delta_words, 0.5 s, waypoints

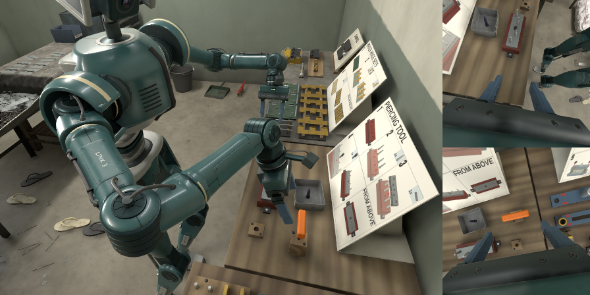R 136 535 456, 34 93 -9, -26 0 -97, 100. L 155 582 901, -14 82 -55, -97 1 26, 58. Base. Camera 1548, -4 62 78, 100 6 0

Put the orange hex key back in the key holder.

R left 43 up 20 away 13 tipnear 3 tipright 14 L right 0 ccw 1 B500500500
